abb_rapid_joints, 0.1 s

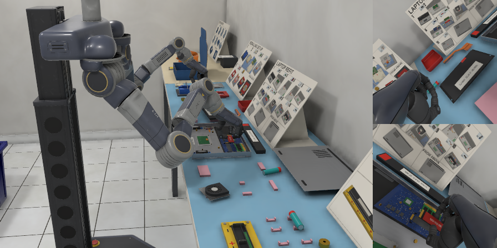R joints 17 47 -68 96 14 -91 58, 511 -22 47, 0 0 -100, 100 -2 0, 9, tips 18 30 107, 18 62 109, 7 44 67, -10 41 60, -21 41 53. L joints 76 52 -40 83 58 -90 -31, 460 503 113, 0 0 -100, -99 17 0, 0, tips 17 -41 106, 20 -50 107, 7 -45 63, -10 -43 56, -22 -42 51. Torso joints 529. Base. Camera 219 -1321 620, 9 93 -36, 100 -10 0
T_ROB_R: MoveAbsJ [16.7,46.9,-68.2,96.0,13.6,-91.2,57.7], vmax, fine, tool0;
T_ROB_R: g_MoveTo 8.5;
T_ROB_R: Set_thumb [18.0,29.8,106.9];
T_ROB_R: Set_index [17.7,62.2,108.8];
T_ROB_R: Set_middle [6.5,44.4,67.0];
T_ROB_R: Set_ring [-9.6,41.0,59.6];
T_ROB_R: Set_little [-21.4,40.8,53.2];
T_ROB_L: MoveAbsJ [75.8,51.7,-40.0,82.9,57.7,-90.4,-30.9], vmax, fine, tool0;
T_ROB_L: g_MoveTo 0.0;
T_ROB_L: Set_thumb [17.2,-40.5,105.9];
T_ROB_L: Set_index [19.8,-49.9,107.0];
T_ROB_L: Set_middle [6.6,-45.4,62.6];
T_ROB_L: Set_ring [-10.2,-43.1,56.3];
T_ROB_L: Set_little [-22.0,-41.7,50.9];
Set_torso [529.5];
Set_base [0.0,0.0,0.0];

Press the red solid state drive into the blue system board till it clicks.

T_ROB_R: MoveAbsJ [16.5,45.3,-69.1,94.7,12.1,-89.2,58.1], vmax, fine, tool0;
T_ROB_R: g_MoveTo 0.0;
T_ROB_R: Set_thumb [17.8,31.2,105.1];
T_ROB_R: Set_index [18.7,57.2,105.8];
T_ROB_R: Set_middle [6.5,44.4,66.0];
T_ROB_R: Set_ring [-10.6,42.1,58.6];
T_ROB_R: Set_little [-21.2,40.8,53.0];
T_ROB_L: Set_thumb [20.4,-56.4,94.9];
T_ROB_L: Set_index [22.4,-35.5,96.2];
T_ROB_L: Set_ring [-10.3,-43.2,56.1];
T_ROB_L: Set_little [-21.4,-41.8,51.5];
